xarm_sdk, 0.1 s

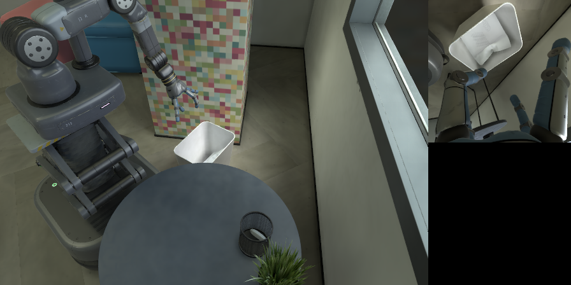R 116 422 477, 46 21 -86, 79 34 51, 60, tips 0 -37 123, 96 0 109, 0 37 123, -94 0 110. Camera 857 -174 1247, -49 49 -72, 72 70 -2
arm.set_servo_cartesian([116.3, 421.7, 477.5, 149.5, -0.6, 113.5])
arm.set_gripper_position(407)
arm.move_thumb(0.0, -37.0, 123.3)
arm.move_index(95.7, 0.0, 109.1)
arm.move_middle(0.0, 36.9, 123.5)
arm.move_ring(-94.3, 0.0, 110.3)

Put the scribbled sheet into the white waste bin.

arm.set_servo_cartesian([108.6, 418.6, 485.1, 151.6, -0.4, 113.4])
arm.set_gripper_position(409)
arm.move_thumb(0.0, -37.1, 123.3)
arm.move_index(96.8, 0.0, 108.5)
arm.move_middle(0.0, 37.0, 123.7)
arm.move_ring(-96.8, 0.0, 107.9)
